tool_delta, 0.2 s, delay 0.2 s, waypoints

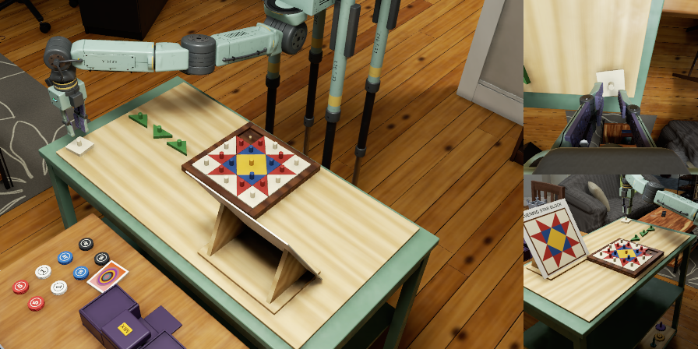R -497 1130 1364, 0 100 1, -64 1 -77, 24. Base. Camera 2038, 2 69 72, 100 -3 0

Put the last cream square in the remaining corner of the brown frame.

R501502523500500499500 B500500500
